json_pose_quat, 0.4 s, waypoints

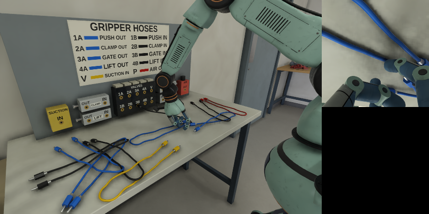R 437 72 19, -14 -25 -96, 3 -97 25, 33, tips 0 28 103, 19 12 146, -19 11 147. Base. Camera -55 592 413, 72 -59 -37, -64 -77 -1
{"arm": {"position": [0.437, 0.072, 0.019], "rotation": [0.124, 0.990, 0.008, -0.072], "gripper": 0.033, "thumb": [0.000, 0.028, 0.103], "index": [0.019, 0.012, 0.146], "middle": [-0.019, 0.011, 0.147]}, "base": [0.000, 0.000, 0.000]}

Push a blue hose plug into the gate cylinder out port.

{"arm": {"position": [0.431, 0.083, 0.019], "rotation": [0.124, 0.990, 0.007, -0.074], "gripper": 0.034, "index": [0.020, 0.012, 0.147]}}
